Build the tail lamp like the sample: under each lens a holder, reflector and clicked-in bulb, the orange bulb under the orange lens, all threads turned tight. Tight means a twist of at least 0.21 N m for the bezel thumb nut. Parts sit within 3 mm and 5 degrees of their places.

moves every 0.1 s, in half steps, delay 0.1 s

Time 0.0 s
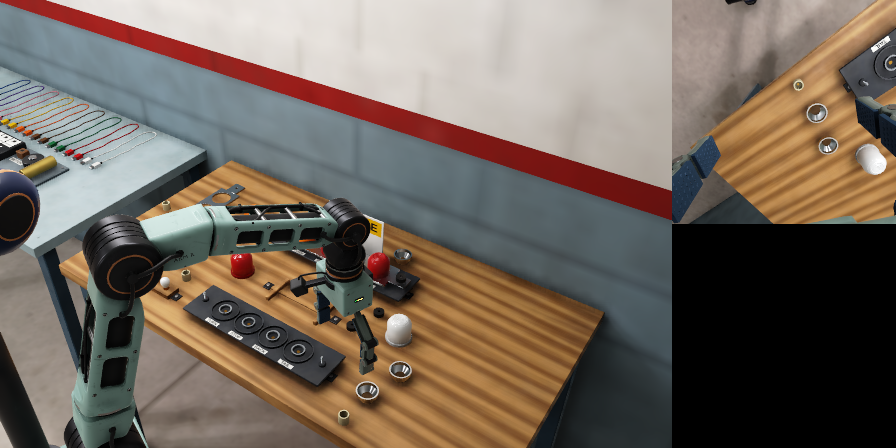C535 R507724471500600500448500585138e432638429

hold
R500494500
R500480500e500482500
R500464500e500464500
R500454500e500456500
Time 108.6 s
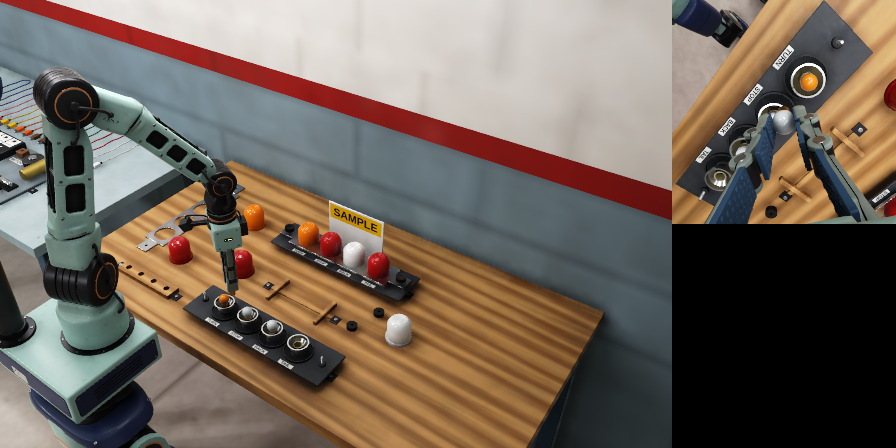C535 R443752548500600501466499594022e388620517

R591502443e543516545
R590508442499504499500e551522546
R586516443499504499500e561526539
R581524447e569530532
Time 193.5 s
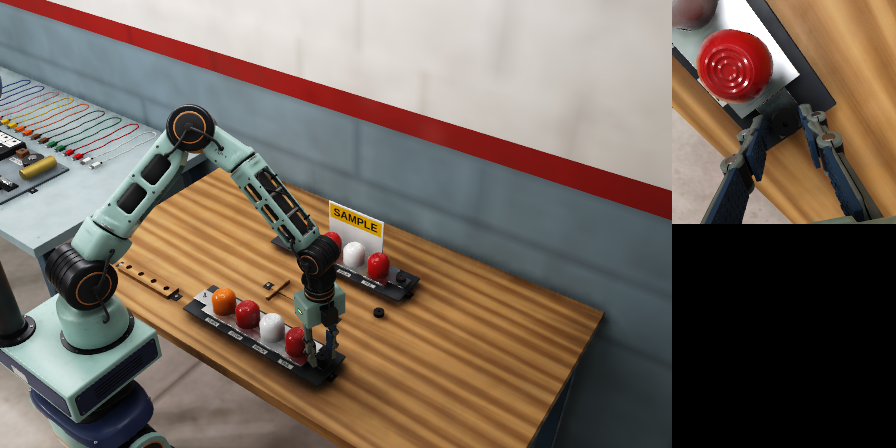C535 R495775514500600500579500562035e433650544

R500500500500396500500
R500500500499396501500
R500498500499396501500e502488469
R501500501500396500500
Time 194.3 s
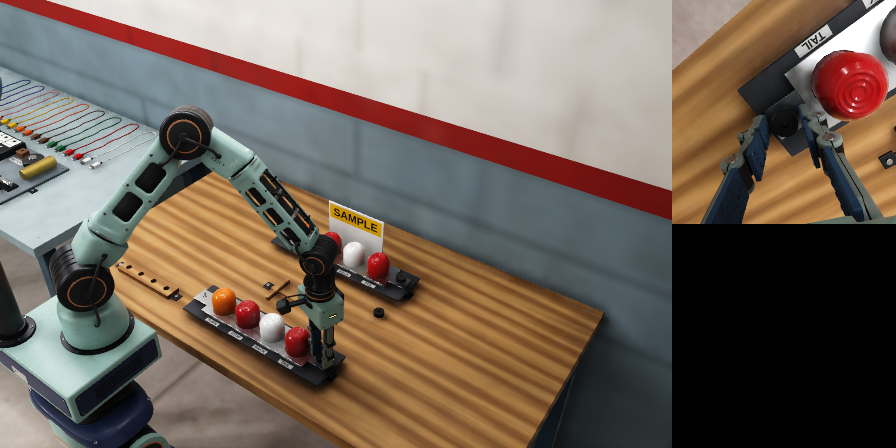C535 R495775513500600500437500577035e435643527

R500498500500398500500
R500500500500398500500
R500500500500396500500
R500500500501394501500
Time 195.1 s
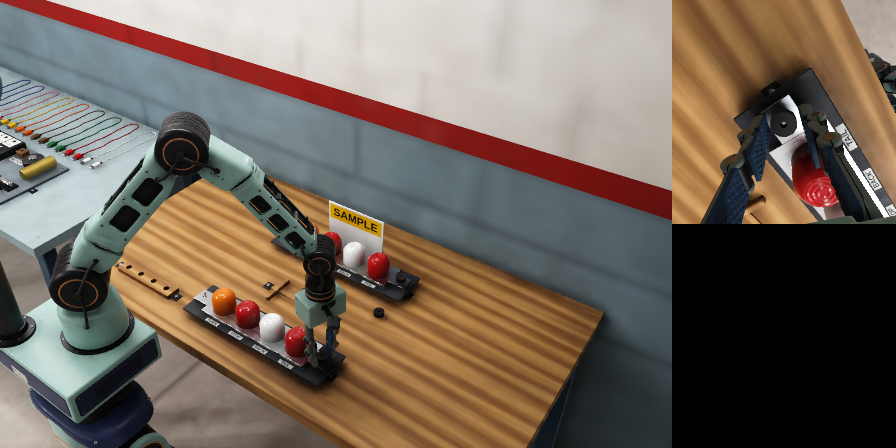C535 R495775513500600500425500434035e436640511

R500500500500396500500e505500458
R500500500500400500500e508504437
R500500500500414500500e508508428
R500500500500424500500e509514425
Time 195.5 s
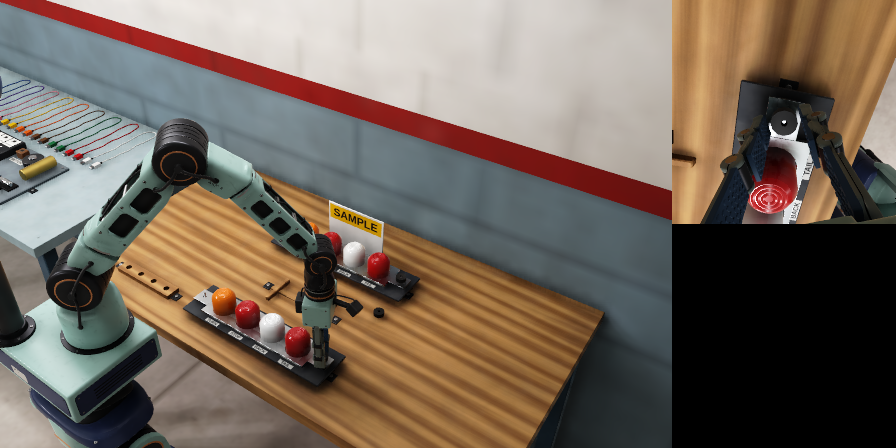C535 R494775514500600500494500400035e437640501

R501500501501442501500e507516430
R501500501503474500500
R500500500501494499500
R499500501500500500500
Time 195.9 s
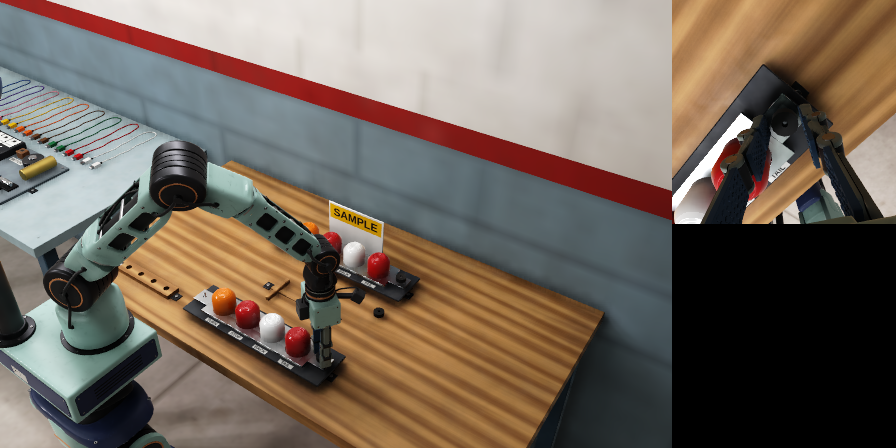C535 R495775513500600500535500406035e438643489

R500500500500500500485
hold
hold
hold
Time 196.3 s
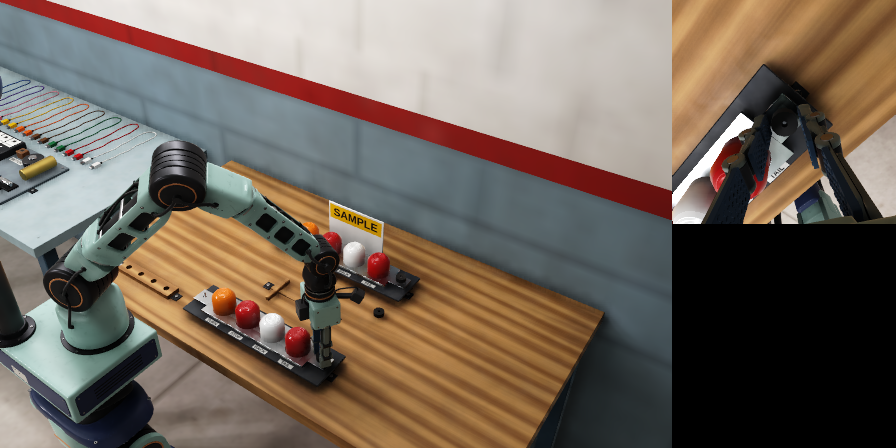C535 R495775513500600500535500406028e438643489

hold
R500500503500500500492
R500500503500520500500e500504492
R499500501500562500500
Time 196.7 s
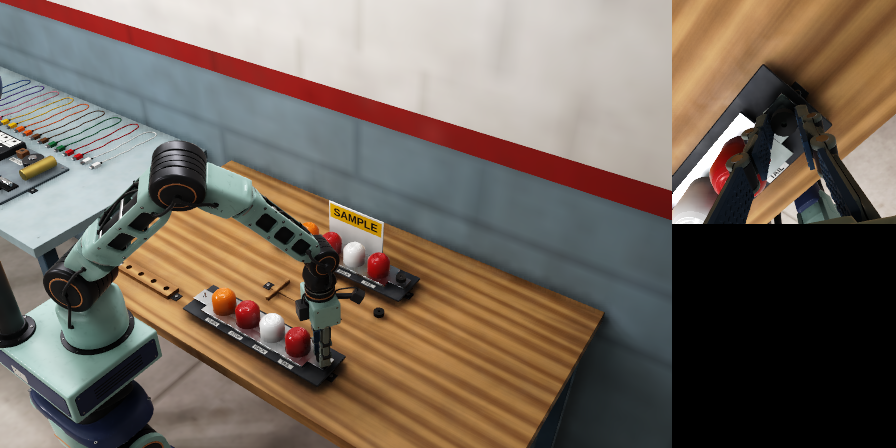C535 R495775513500600500534500406027e438643488

R499500501500594500500
R499500501500606500500
R499500501500606500500
R499500501501606501500
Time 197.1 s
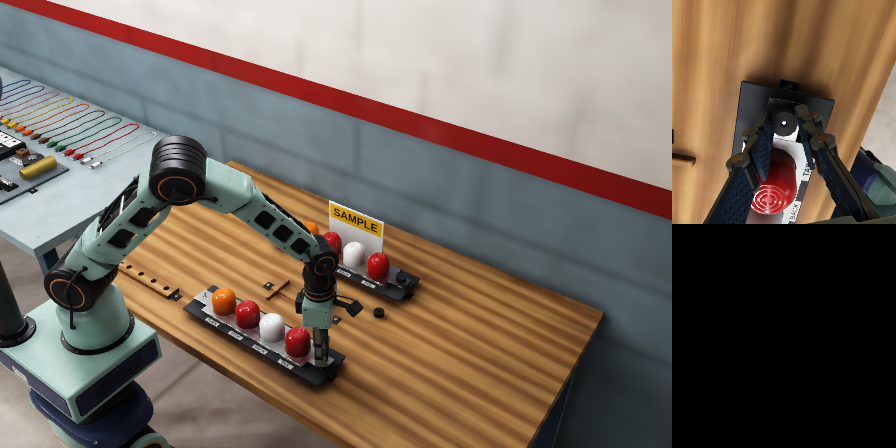C535 R495775513501600500466500406027e437641495

R499500501501606501500
R499500501500604500500
R499500501499604501500
R499500501501604501500
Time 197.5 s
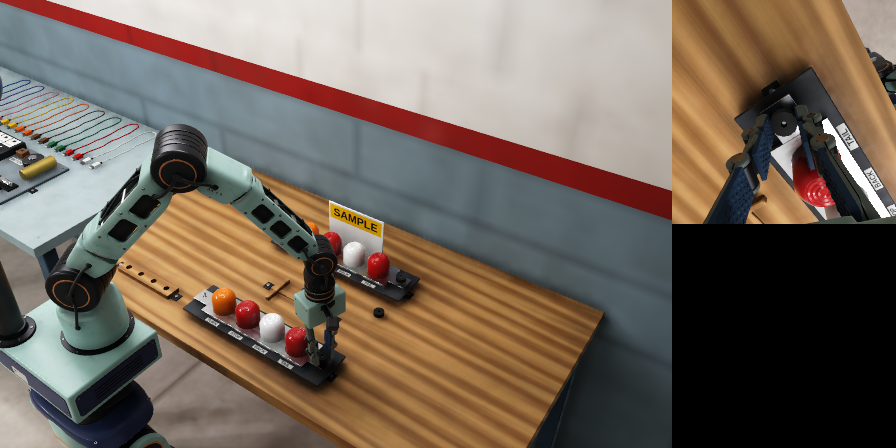C535 R495775513500600500408500460027e437640502

R499500501500602500500
R500502500499602501500
R500502500499604501500
R500502500500604500500
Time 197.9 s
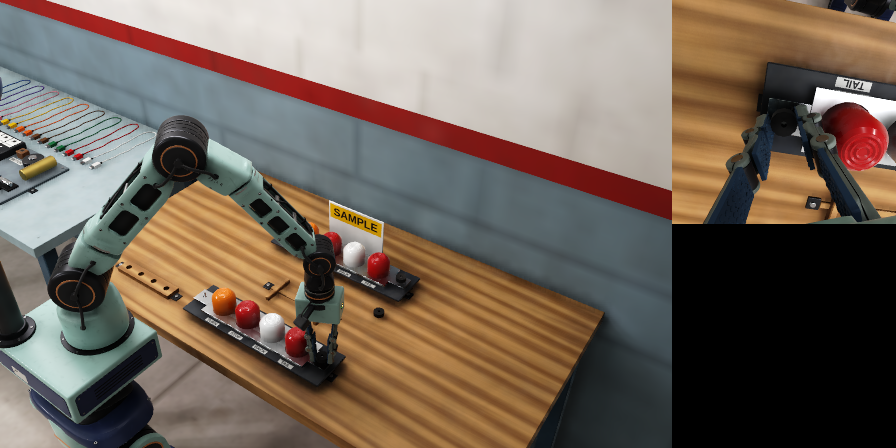C535 R495775513500600500407500537027e436640510

R500502500500604500500
R500502500500604500500
R500502500500606500500
R500502500500606500500
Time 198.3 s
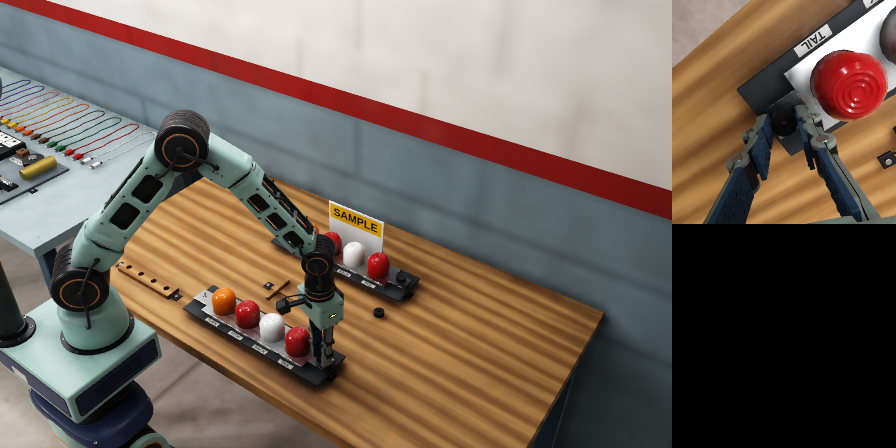C535 R495775514500600500453500588027e435640516

R499502499500604500500
R499502499500604500500
R499502499500604500500
R499502499500604500500
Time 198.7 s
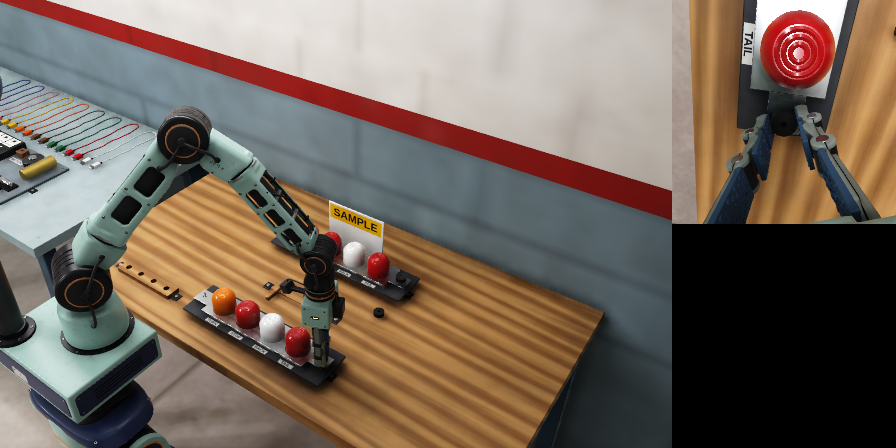C535 R495775514500600500531500595027e435642524

R499502499500604500500
R499502499500606500500
R499502499500604500500
R499502499500604500500
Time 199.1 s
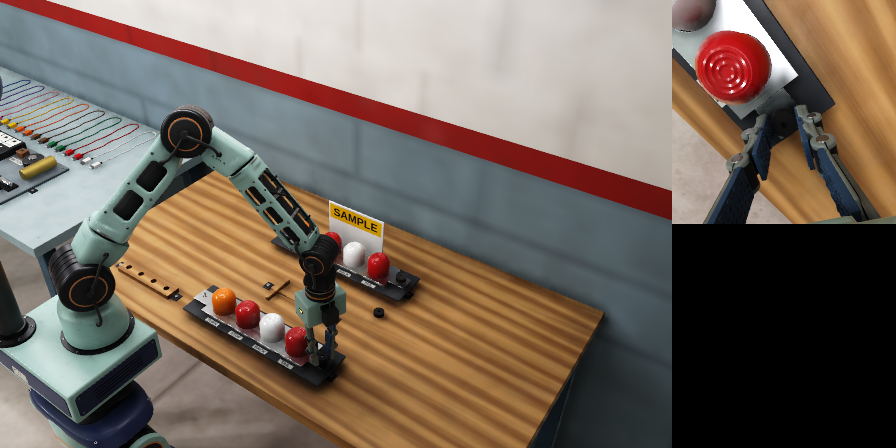C535 R495775514500600500590500544027e434644532

R499502499499604499500
R499502499499606499500
R499502499500604500500
R499502499499604499500
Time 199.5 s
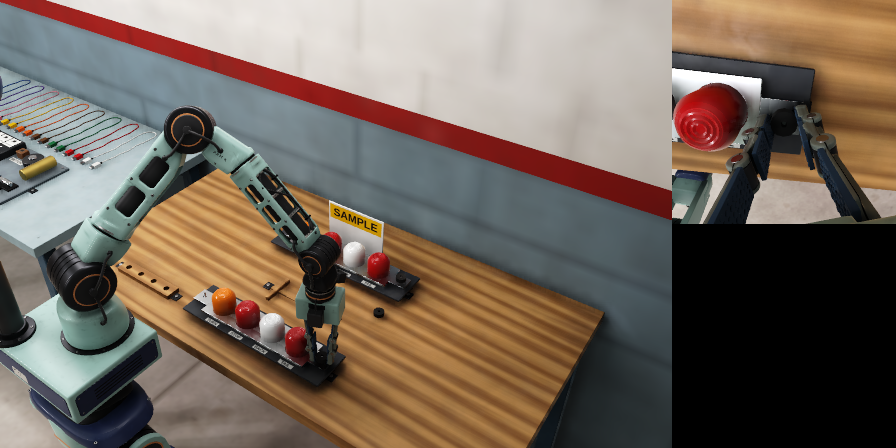C535 R495775514500600500594500467027e434648539

R499502499499604499500
R499502499499606501500
R499502499499606501500
R499502499497604500500e497536545
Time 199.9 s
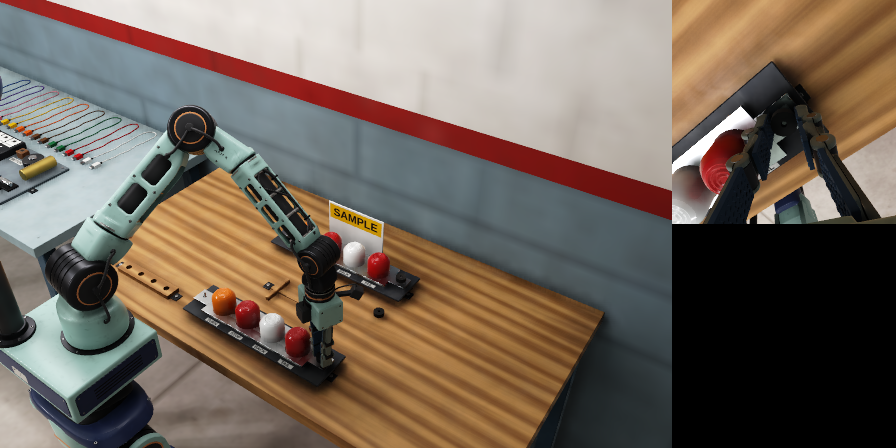C535 R495775514500600501541501409027e433653547

R499502499497584500500
R500502497499542501500
hold
hold
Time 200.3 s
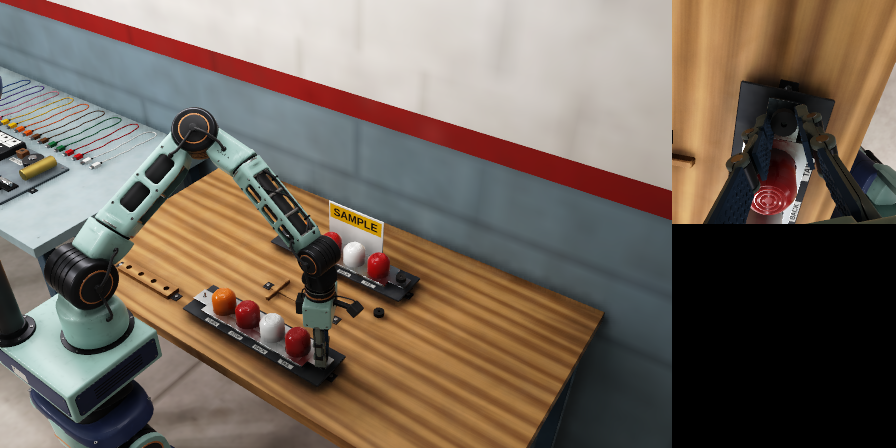C535 R495775514500600501484501401027e433658554

R499502499499500499510
R499502499499500499508
hold
hold
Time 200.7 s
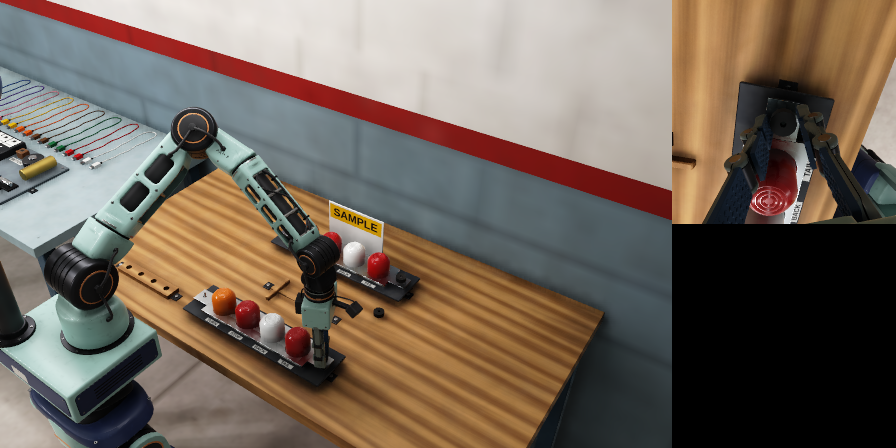C535 R495776514501600500484500401034e432658554

R500500500499494501500
R500500500499460501500
R500500500500418500500
R501498499501398501500e503476470
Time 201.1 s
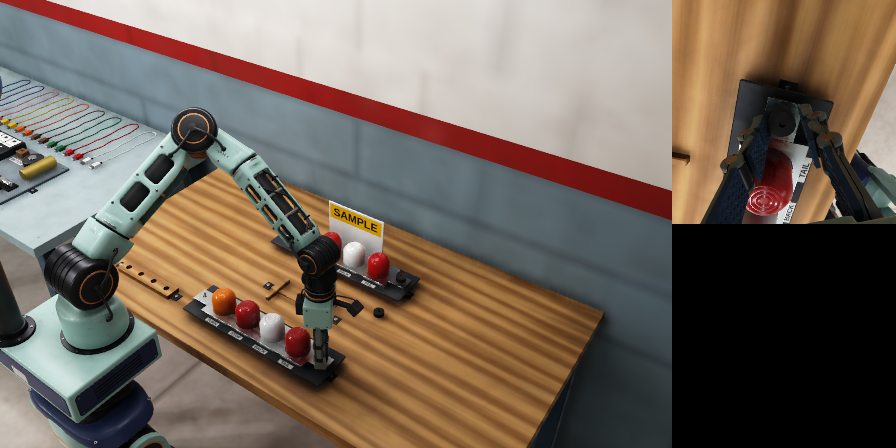C535 R494776514500600500496499400035e432657553

R500500500501396501500
R501500501500396500500
R499500499500396500500
R499500499500398500500
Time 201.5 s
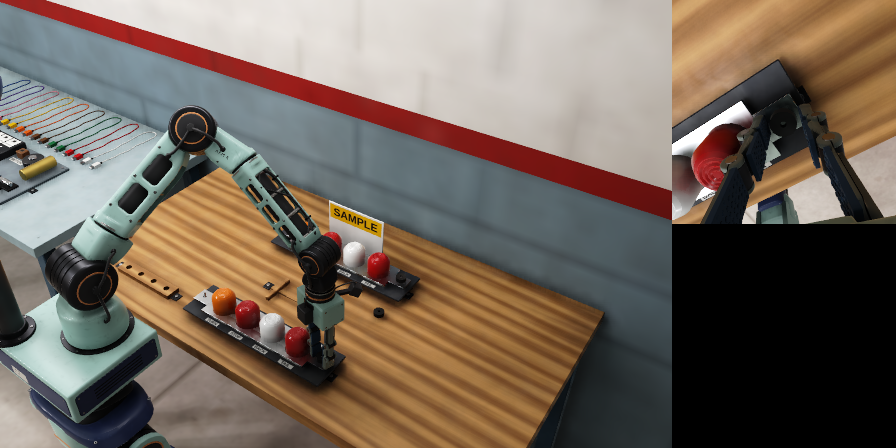C535 R495776514500600500575500434035e433651544

R500500500500396500500
R501498501500396500500
R500498500501396501500
R500500500501394501500
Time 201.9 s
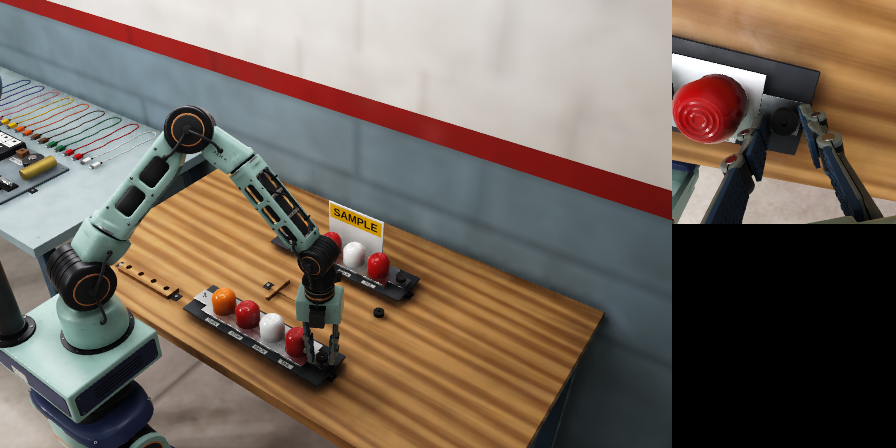C535 R495776513500600499600500497035e434647538

R500500500500394500500
R500500503500396500500
R499500501500396500500
R500500500500394500500
